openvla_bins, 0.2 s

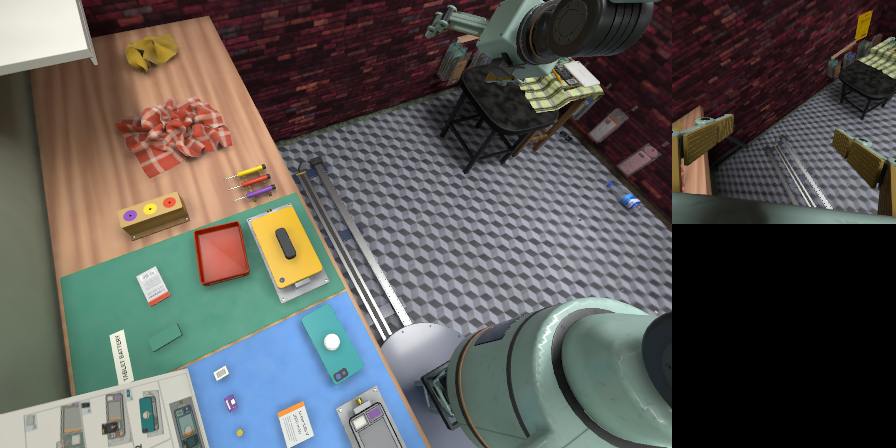R 292 -397 746, -19 -36 91, 86 38 33, 176. Camera 750, 8 -45 -89

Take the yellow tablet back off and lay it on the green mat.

127 133 139 128 128 128 255
